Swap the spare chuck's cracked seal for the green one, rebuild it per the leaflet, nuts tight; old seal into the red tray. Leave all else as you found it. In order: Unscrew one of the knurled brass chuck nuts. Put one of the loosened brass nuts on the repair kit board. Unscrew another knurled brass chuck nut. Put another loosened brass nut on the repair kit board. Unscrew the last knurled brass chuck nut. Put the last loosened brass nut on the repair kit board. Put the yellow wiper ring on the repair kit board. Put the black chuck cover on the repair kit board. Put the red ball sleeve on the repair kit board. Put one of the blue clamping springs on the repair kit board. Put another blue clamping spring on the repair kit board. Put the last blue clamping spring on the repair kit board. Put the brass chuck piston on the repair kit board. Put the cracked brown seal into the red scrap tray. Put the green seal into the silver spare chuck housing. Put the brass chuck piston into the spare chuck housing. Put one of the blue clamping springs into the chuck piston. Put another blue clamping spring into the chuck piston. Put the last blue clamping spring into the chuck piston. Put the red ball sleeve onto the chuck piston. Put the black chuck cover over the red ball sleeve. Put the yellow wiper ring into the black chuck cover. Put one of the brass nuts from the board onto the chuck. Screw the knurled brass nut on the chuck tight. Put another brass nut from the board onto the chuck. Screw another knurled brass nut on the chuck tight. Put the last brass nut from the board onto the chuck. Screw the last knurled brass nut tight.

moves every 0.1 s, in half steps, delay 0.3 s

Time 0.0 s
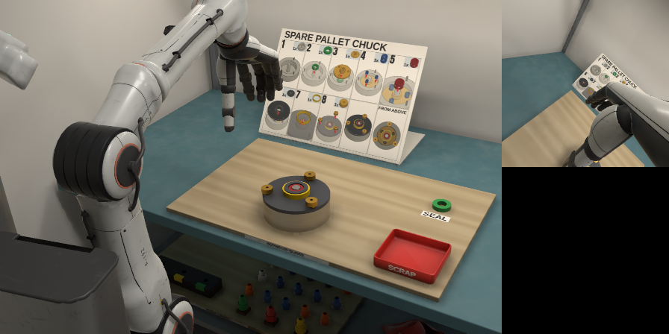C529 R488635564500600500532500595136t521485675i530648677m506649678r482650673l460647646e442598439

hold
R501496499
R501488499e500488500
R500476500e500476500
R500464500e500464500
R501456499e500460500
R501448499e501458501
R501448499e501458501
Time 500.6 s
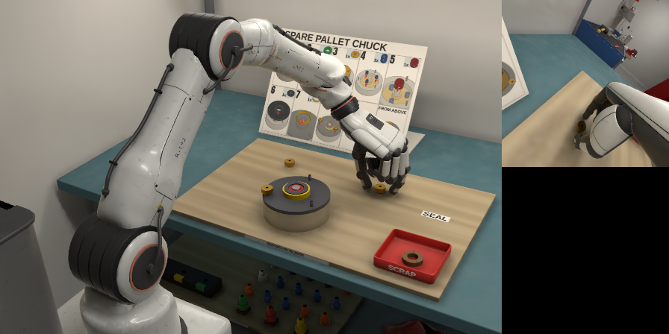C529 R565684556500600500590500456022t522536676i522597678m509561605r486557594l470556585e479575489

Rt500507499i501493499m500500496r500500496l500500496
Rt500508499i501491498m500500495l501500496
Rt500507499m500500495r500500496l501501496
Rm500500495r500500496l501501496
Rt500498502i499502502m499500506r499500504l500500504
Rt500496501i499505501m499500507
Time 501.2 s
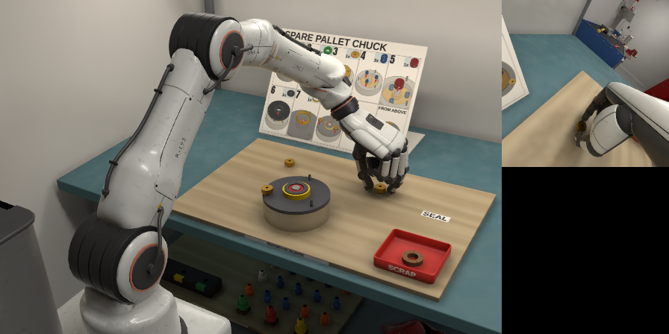C529 R565684556500600500590500456013t522542676i522590677m509561601r486557591l470556581e479575489

Rt500502500i500499500m500501504r500501503l500500503
Rt501509498i501492498m500500496r500500496l500500496
Rr500500496l501500496
Rt500506499i500494499m500500495r500500496l501501496
Rm500500496r500501496l501501497
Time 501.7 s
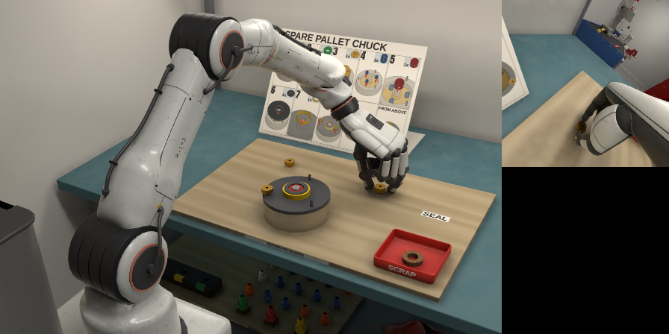C529 R565684556500600500590500456013t522542676i522591677m509562605r486557593l470556584e479575489

Rm500500496r500501496l501501497
Rt501507499i501494499m500500496r500501496l500501497
Rm500500496r500501496l500501497
Rt501507498m500500496r500501496l500501497
Rt501508498i501493498m500500496r499501497l500501497
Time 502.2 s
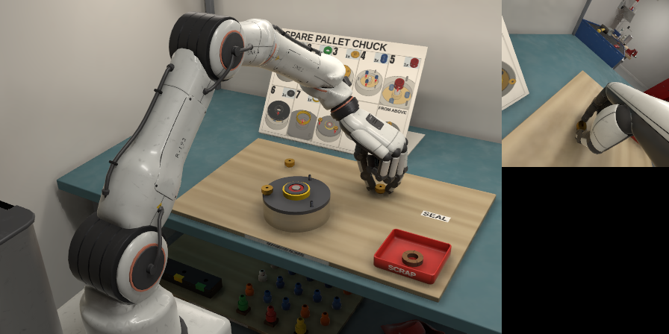C529 R565684556500600500590500456007t521546676i522587677m509562597r486557586l470557577e479575489

hold
Rm500502498r499502498
hold
hold
R499498497
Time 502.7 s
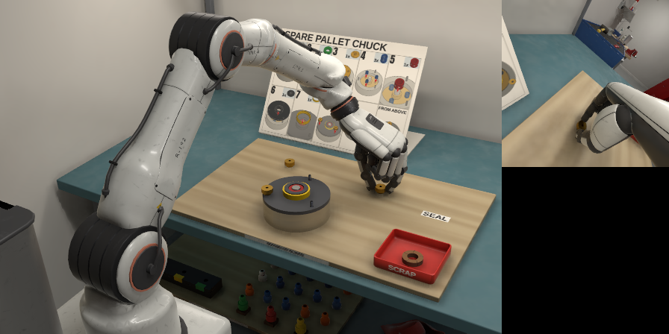C529 R565684556500600500590500456007t522546676i523587678m509562591r486558581l469559573e479575489

R499488497
R499474497
R500452500502498501500
R496436498
R482422495500492500500
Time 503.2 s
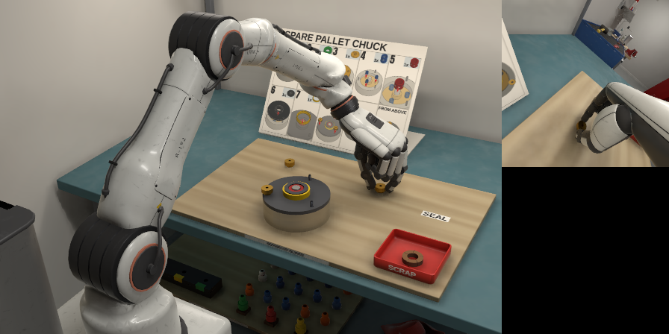C529 R565682556500600500590500456008t522546676i523587677m509564590r486560580l469559572e479575489

R463420493498482499500
R440438492500470500500
R423466490500462500500
R417488489500460500500
R415496488499460502500
